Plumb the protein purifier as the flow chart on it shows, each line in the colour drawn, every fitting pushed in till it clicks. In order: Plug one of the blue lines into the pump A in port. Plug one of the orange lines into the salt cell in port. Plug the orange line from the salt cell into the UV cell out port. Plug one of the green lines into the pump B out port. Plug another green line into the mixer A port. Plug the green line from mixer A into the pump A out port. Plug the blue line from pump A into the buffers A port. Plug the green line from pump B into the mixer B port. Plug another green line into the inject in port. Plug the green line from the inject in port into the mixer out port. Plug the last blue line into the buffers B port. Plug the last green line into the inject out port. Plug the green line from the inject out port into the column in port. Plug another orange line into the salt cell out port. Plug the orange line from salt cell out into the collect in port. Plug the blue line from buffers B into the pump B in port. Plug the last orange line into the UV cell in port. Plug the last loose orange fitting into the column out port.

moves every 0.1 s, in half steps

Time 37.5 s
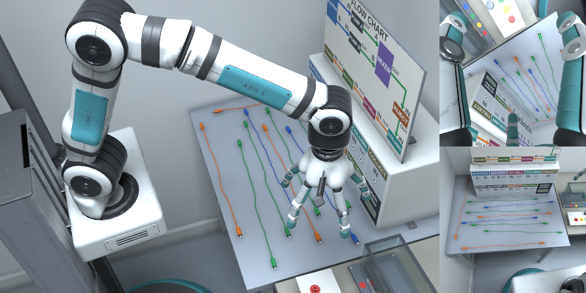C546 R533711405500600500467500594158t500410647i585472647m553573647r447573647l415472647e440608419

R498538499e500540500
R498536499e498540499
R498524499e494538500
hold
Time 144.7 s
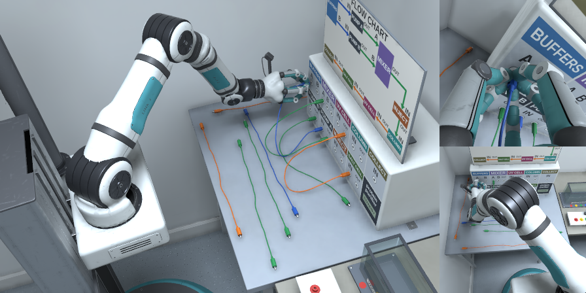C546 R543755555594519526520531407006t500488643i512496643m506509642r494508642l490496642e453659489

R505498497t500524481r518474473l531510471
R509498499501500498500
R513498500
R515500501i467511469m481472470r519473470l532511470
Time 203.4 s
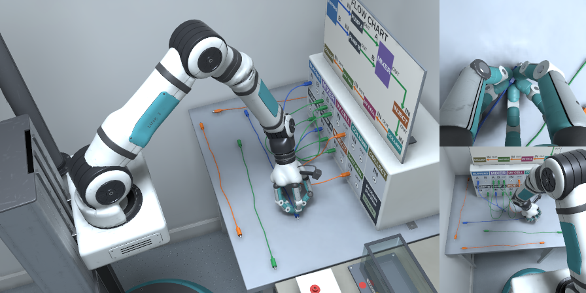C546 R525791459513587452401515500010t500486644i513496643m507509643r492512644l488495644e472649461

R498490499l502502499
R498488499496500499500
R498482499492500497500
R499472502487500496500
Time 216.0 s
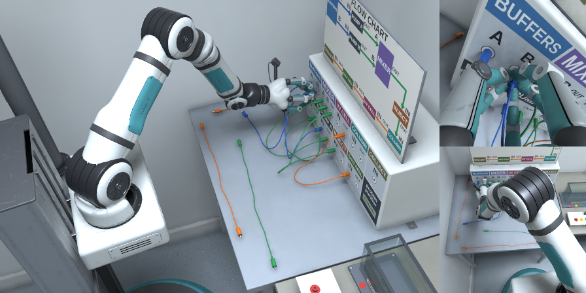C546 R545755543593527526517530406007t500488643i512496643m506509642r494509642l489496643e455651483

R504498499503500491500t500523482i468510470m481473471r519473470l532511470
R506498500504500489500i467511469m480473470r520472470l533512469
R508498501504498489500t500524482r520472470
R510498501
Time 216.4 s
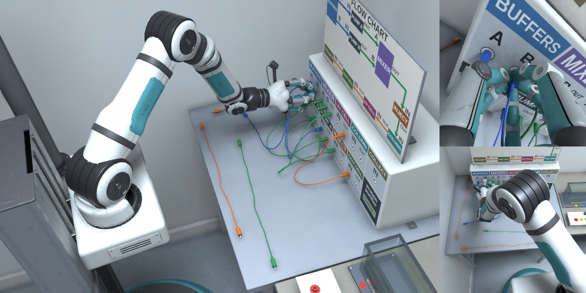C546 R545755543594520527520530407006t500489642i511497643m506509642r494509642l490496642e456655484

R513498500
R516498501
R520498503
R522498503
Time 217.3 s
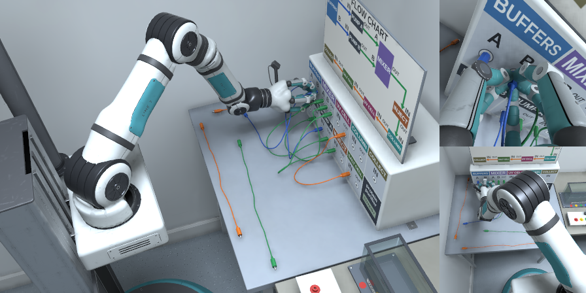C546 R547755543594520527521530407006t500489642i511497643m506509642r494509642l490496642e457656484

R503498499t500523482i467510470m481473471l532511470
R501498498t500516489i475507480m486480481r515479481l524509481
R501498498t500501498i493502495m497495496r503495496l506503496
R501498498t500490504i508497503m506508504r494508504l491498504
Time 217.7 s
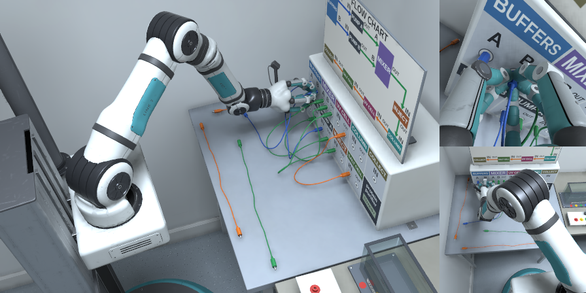C546 R547755543594520527520530407007t500488643i512496643m507509642r494509642l490496643e457655484

R501498498t500489504i510496504m507510505r492510505l488497504
R499498497501500498500t500489504i511496504m508511505r492511505l487497504
R495498496t500496501i506498502m504505502r496506502l493498502
R491496497m501501500r499501500l498500501
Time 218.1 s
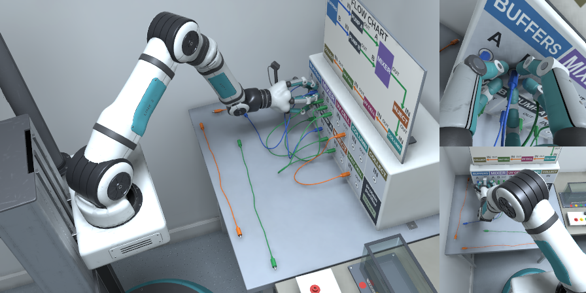C546 R547756543594519527521530407031t500476647i522493647m514519647r486519647l477493647e457655484

R487496494t500501500l501500500
R482496492i499500500
R480496491
R485494495499502504500
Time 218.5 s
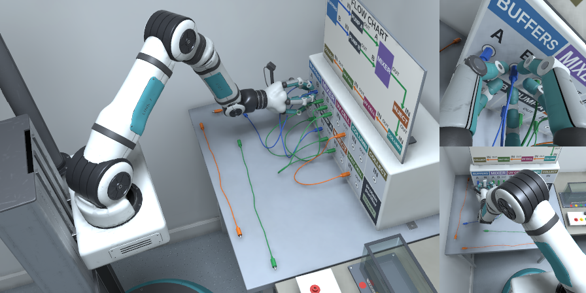C546 R543755542594519527521530407030t500477647i522493647m514519646r486519646l478493647e455654485

R489492496497502509500
R487488496492504516500
R483484494490504524500
R479482493490504530500
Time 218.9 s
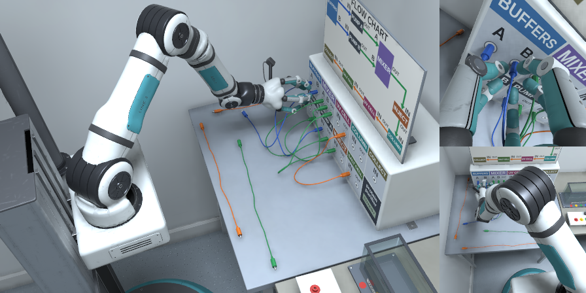C546 R540754542592531523515528405030t500477647i521493647m514519646r486518646l478493647e452648482

R476482490491502535500
R472484489491494533500
R468490487491488528500
R459498484486482523500
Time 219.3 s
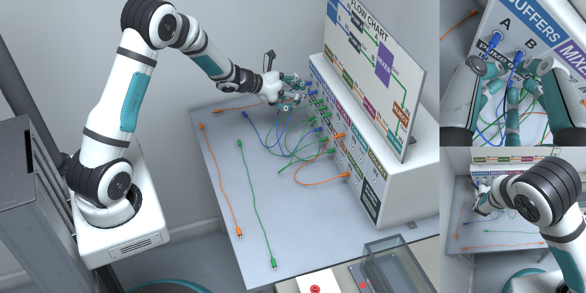C546 R534752540581554523512523404030t500477647i521493647m514519646r486518646l478493647e447637474

R453502482484476518500
R449506481483472513500
R450510479484470511500
R450510479484468511500
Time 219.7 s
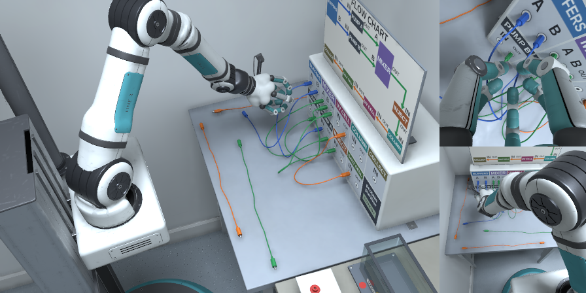C546 R523754537569566531530513405030t500477647i521493647m514519646r486518646l478493647e444631467

R450510479484468511500
R449514481484468511500
R454518480484470511500
R458526480483470513500
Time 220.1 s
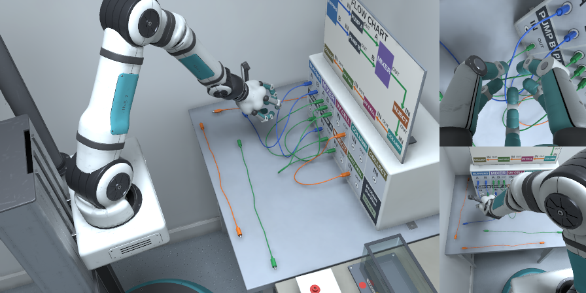C546 R512758533555575537551505414030t500477647i521493647m514519646r486518646l478493647e442627463

R462532481481470513500t500502500i498501500m499499500r501499500l502501500
R464534482483470513500t500502499i497501499m498498499r502498499l503501499
R464534482483468513500t500509496i488504494m493490495r507490495l512504494
R464532482485468514500t500501500i499501500m499498500r501498500l501501500
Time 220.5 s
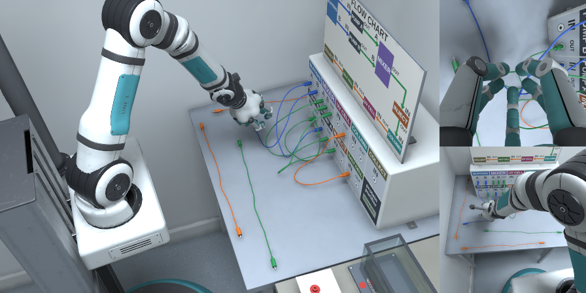C546 R503765529538585537570500428023t500480645i518494645m512516645r489516645l482494645e443628462

R465528484484468516500t500504498i494502497m497495497r503495497l506502497
R465526484485468512500t500497502i505499503m502503503r498503503l496499503
R465526484486468510500r498503502l497499502
R465526484486468510500
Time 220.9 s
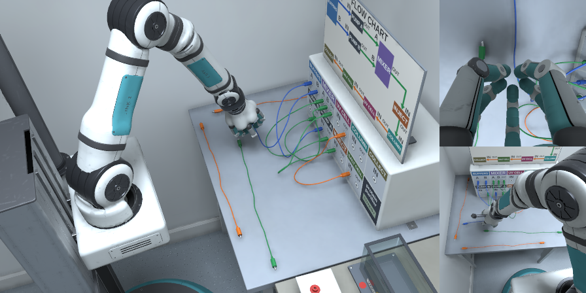C546 R495772526521592534585500447021t500481646i517495646m511515646r489515646l483495646e445629463

R467524485488468511500
R472524489487468513500
R478524491487468513500
R485524493488470511500
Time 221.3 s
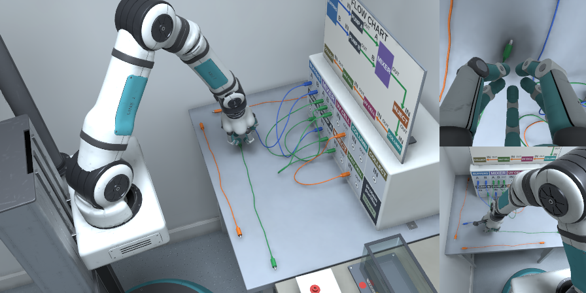C546 R488778524505596528595503470023t500480646i519494647m512516647r488516646l482494647e449632465

R493520496491474508500
R497516497494480506500
R499510497496486505500
hold
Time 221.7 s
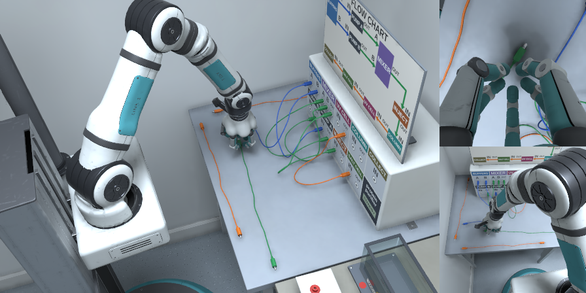C546 R487782524496597522599507485024t500480646i519494647m512516647r488516646l482494647e452636468

hold
hold
R496512518
R493526534499498497500
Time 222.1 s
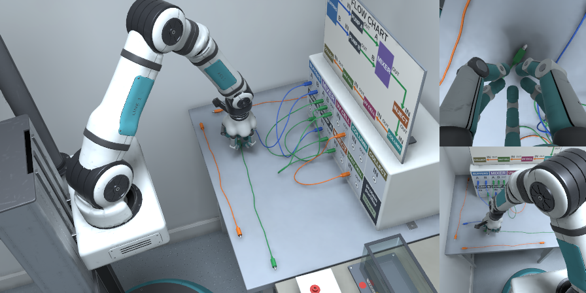C546 R487783525496597522599507485024t500480646i519494647m512516647r488516646l482494647e452637469

R492532529
R495528515500500500500
R498520506
R500514500
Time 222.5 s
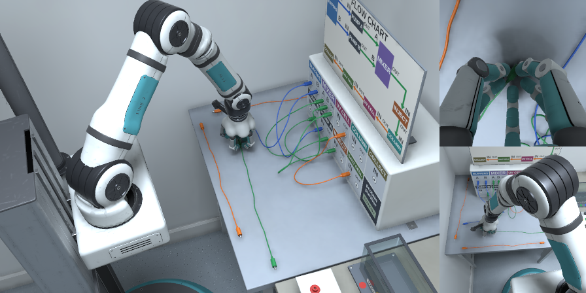C546 R486790530496598521599507486024t500480646i519494647m512516647r488516646l482494647e454642474

R499510497
R499508497
R497506501
R498504506
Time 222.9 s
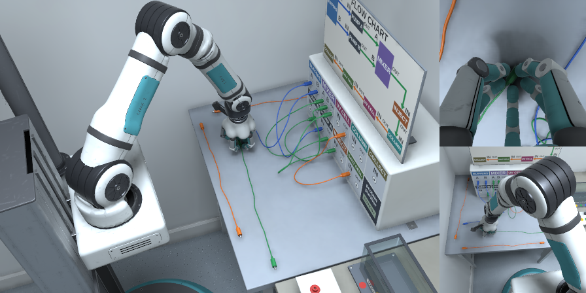C546 R486791530497597522599507486024t500480646i518494645m512516647r488516646l482494647e455643475

R497504508
R496504505500500500500t500502500i501499501m498498499r501499500l502500500
R496502499510500501500i499500500r501498499l502501499
R496500494518500504500t500504498i494502497m495494496r504495497l506502497
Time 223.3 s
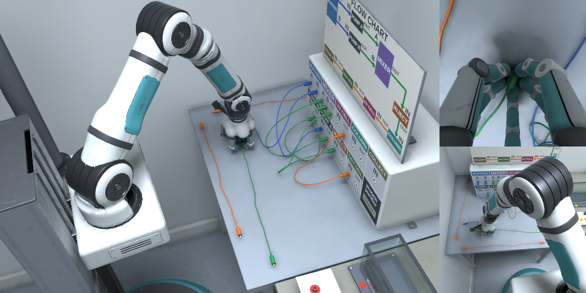C546 R486792532496597525599507486021t500482646i519494646m510515646r489515646l483494646e455644475

R498500493522500505500t500504498i493502497m496494497r504494497l506502497
R500500494522500503500t500505497i492503496m495493496r504493496l508503496
R501498492524500504500i493502496r504494496
R500496494522500503500t500501499i495502497m498497498r502496498l505502497
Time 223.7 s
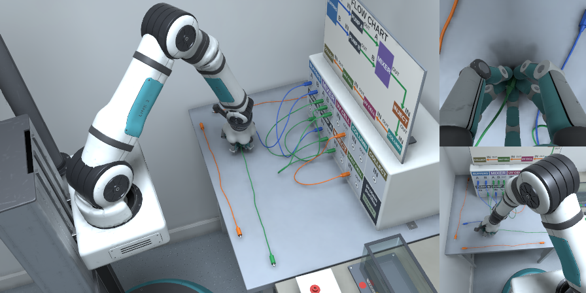C546 R486792531493591540598513488011t500486644i514495644m507510644r492511643l487495644e458644472

R502494494518500502500t500502499i495501497m498496497r502497498l505502497
R499492496514500503500i497501499
R501490498508500501500t500501500i500500501m499499499r500501500l501500499
R499488497504500499500i501500501
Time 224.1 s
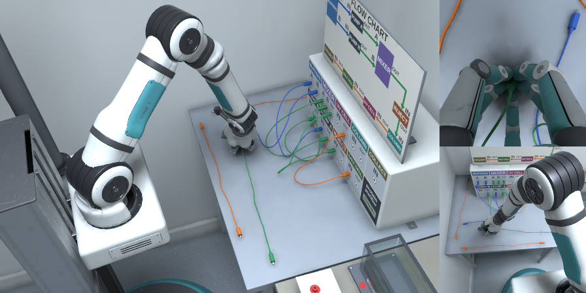C546 R486791531492587549598515489010t500486644i513495644m507509643r492510643l487496644e460644470

R499486497506500500500r500501501
R499478496510500501500i499501499m498498499r501499500l502500499
R499466496514500503500i498501499r501498499
R499466496514500503500
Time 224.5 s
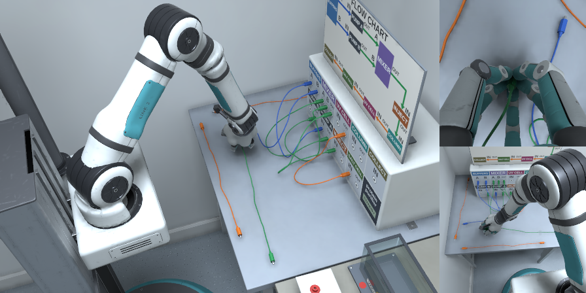C546 R486786531491583555598517490011t500486644i514495644m507510644r492511644l487495644e460641467

R499482496t500502499
Rr501499500
Ri499500500l502501500
hold
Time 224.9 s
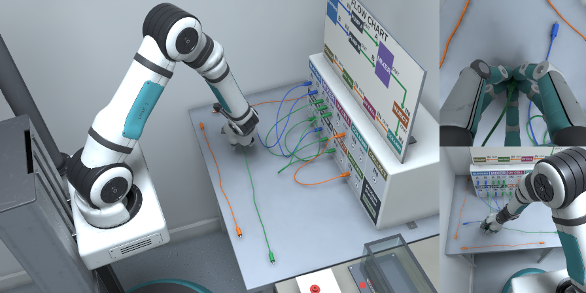C546 R486784531491581558598518491011t500486644i513495644m507510644r492510644l487495644e460640466

Rm498498499r502499499
Rl503500499
R499496497t500504498i496502498m496495497r504496497l506501497
R499492496496502499500t500509495i489504493m491489491r507490492l513504492
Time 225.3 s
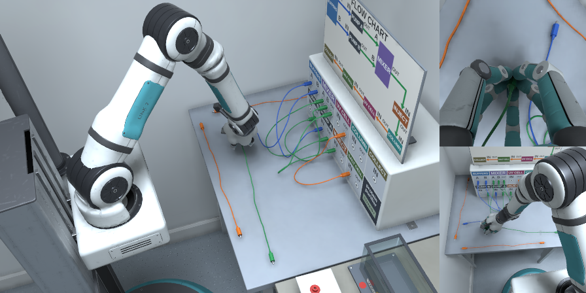C546 R486784531491581558598518491010t500486644i513495644m507510644r493510644l488495644e460640466

R503484491491508497500t500512493i484505490m489486488r510486489l516505489
R507470485485512493500i485505490r509487490
R513460481483518488500i486505491
R523454476484524486500t500511493r508489491
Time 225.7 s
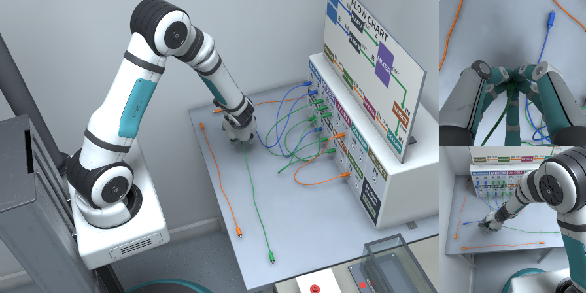C546 R488779529498586552598513483007t500487644i512496644m506509643r494509643l489496643e454634463

R530456472484528484500
R534464467485530482500
R535476463487530483500t500513492i484505489m489485487r510487489l517506489
R535486459489528484500t500512493i486505491m490486489r509488491l516505490
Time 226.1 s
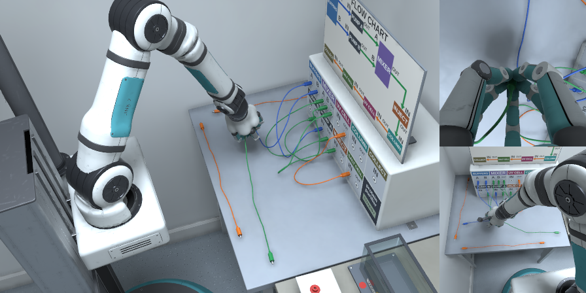C546 R497771521521590538591497459007t500487644i512496644m506509643r494509643l489496643e446627459

R533494458489526484500t500511493i487504491r508488491l515505490
R528500459492524487500t500513492i484505489m489484487r510486489l517506488
R527500465496524488500t500515490i481506486m487482484r511484486l520507485
R527498465497522489500t500511493i486504491m490486489r508488491l515505490
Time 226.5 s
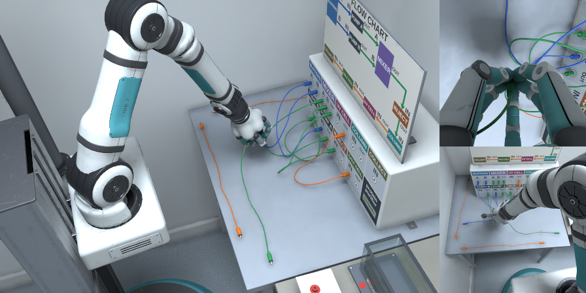C546 R504770513536589527581485443007t500487644i512496643m506509643r494509643l489496643e445627458

R530500460499524485500i487504492
R535500451499530483500t500511494i484505490r509488491l516506490
R539500447503532480500t500512493i483506488m489485488r510486489l517506488
R540500448503530478500
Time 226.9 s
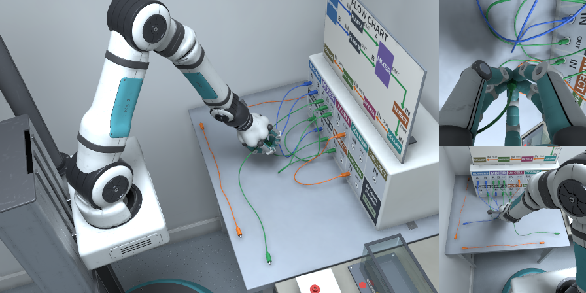C546 R512770503551584518565476428007t500487644i512496644m506509643r494509643l489496644e447627458

R542502451505530478500t500514491i480507485m487483485r512484486l521507485
R541502453508530477500t500516490i477507483m486481483r513482484l523508483
R545508460510526476500t500517489i476508482m485480482r514481483l524509482
R548514470514524477500
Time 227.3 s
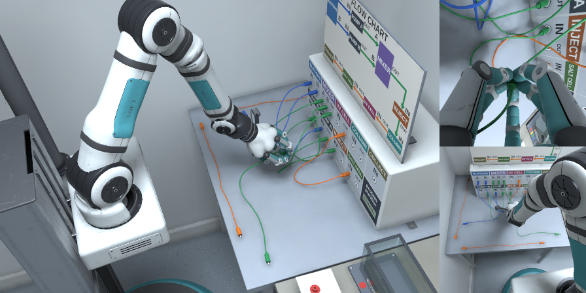C546 R523771493567573510543471415007t500488644i511496643m506509643r494509643l489496643e452631460

R550520483518522477500
R551526492521520475500
R550528496523516476500
R549526497525514477500
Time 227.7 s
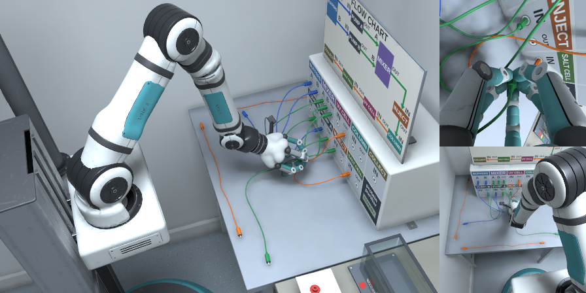C546 R535776491580559508525479405007t500488644i511496643m506509643r494509643l489496644e462642466

R547524497527512477500
R546524496528510478500
R543522497532508481500
R538518500532506481500
